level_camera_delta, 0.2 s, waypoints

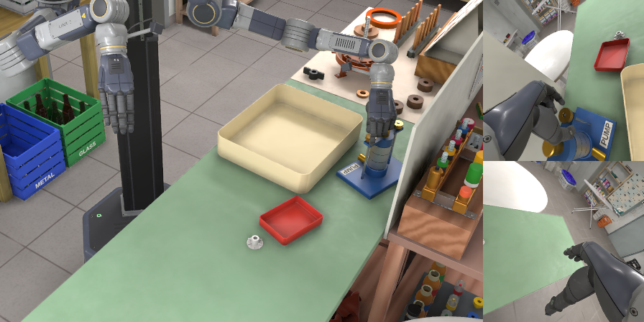R -230 874 1222, 0 100 0, 21 0 -98, 96, tips 15 -12 123, 21 106 124, 4 106 125, -13 107 122, -28 104 102. L 417 1090 1457, -1 100 0, 2 0 100, 30, tips 14 -16 124, 15 -78 125, 6 -44 74, -10 -40 66, -21 -39 59. Base. Camera 1268, 3 64 77, 100 -5 0

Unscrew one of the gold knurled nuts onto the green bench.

R501500500500500500500t500500500 L500500499500500500491t500493500i500507500m500500499l500500500 B500500500
